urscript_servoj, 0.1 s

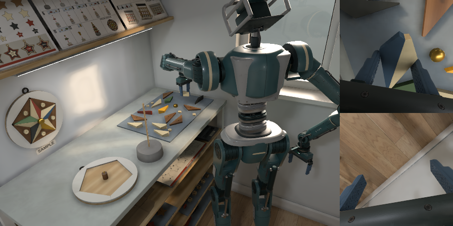R joints -44 38 -21 91 -163 37 -81, 39 -334 630, 0 2 -100, 95 33 1, 110. L joints 86 27 -111 58 99 -69 63, 588 230 939, 0 0 -100, -55 84 0, 52. Torso joints 505. Base. Camera -1056 490 1700, 87 -8 -48, -13 -99 -8
servoj([-0.7681, 0.6651, -0.3704, 1.5917, -2.8450, 0.6386, -1.4077]) # right
rq_move(0) # right
servoj([1.4962, 0.4692, -1.9302, 1.0059, 1.7249, -1.2033, 1.0993]) # left
rq_move(133) # left
set_torso([0.505])
set_base([0.000, 0.000, 0.0000])

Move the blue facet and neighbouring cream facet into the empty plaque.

servoj([-0.7681, 0.6649, -0.3704, 1.5910, -2.8456, 0.6374, -1.4078]) # right
servoj([1.5207, 0.6383, -1.9347, 1.1908, 1.6829, -1.1866, 1.0604]) # left
rq_move(147) # left
set_base([0.000, 0.000, 0.0003])
